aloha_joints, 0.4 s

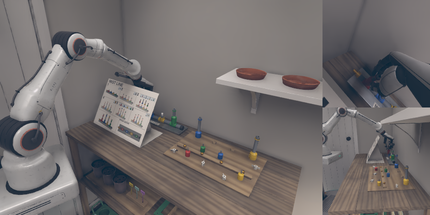R joints -28 38 81 -3 29 -14, 721 377 111, 0 -1 -100, 86 51 0, 23, tips 21 44 176, 34 88 178, 9 88 178, -14 56 93, -31 55 85. Torso joints 488. Base. Camera 110 -727 639, 52 74 -41, 82 -57 2
[-0.481, 0.659, 1.405, -0.055, 0.504, -0.243, 0.17, 0.021, 0.044, 0.176, 0.034, 0.088, 0.178, 0.009, 0.088, 0.178, -0.014, 0.056, 0.093, -0.031, 0.055, 0.085, 0.488, 0.000, 0.000, 0.000]

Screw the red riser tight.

[-0.416, 0.705, 1.329, 0.324, 0.651, -0.931, 0.17, 0.021, 0.044, 0.176, 0.034, 0.088, 0.178, 0.009, 0.088, 0.178, -0.014, 0.057, 0.094, -0.030, 0.055, 0.084, 0.488, 0.000, 0.000, 0.000]
